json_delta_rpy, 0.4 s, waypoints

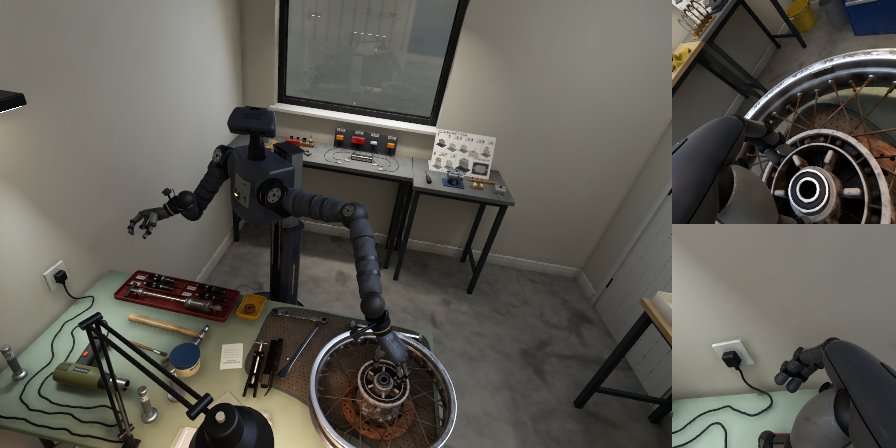R 518 -100 254, 71 41 -57, 50 -87 0, 47, tips 15 16 124, 24 77 125, 6 78 125, -10 40 66, -21 39 60. L 124 891 180, -1 0 -100, 14 -99 0, 63, tips 15 -8 124, 24 -85 125, 7 -86 125, -10 -40 66, -22 -39 60. Base. Camera 786 1260 1157, -59 -60 -54, -75 65 11

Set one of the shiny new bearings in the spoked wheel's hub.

{"right": {"position": {"x": -0.1, "y": -0.3, "z": 0.2}, "rotation": {"roll": -0.1, "pitch": 0.1, "yaw": 0.1}, "thumb": {"thumb_x": 0.1, "thumb_y": -0.2, "thumb_z": 0.0}, "index": {"index_x": 0.0, "index_y": -0.5, "index_z": 0.0}, "ring": {"ring_x": -0.1, "ring_y": 0.1, "ring_z": -0.2}, "little": {"little_x": 0.3, "little_y": -0.1, "little_z": 0.1}}, "left": {"position": {"x": -2.0, "y": -1.1, "z": -6.9}, "rotation": {"roll": -0.3, "pitch": 5.2, "yaw": 2.4}, "grip": 0.54, "thumb": {"thumb_x": 0.2, "thumb_y": -10.1, "thumb_z": -1.0}, "index": {"index_x": 0.0, "index_y": 6.1, "index_z": 0.0}, "middle": {"middle_x": 0.0, "middle_y": 5.2, "middle_z": -1.2}, "ring": {"ring_x": 0.0, "ring_y": 0.5, "ring_z": -0.6}, "little": {"little_x": 0.1, "little_y": 0.0, "little_z": -1.1}}, "base": {"forward": -0.1, "left": 0.0, "turn_left": 0.0}}
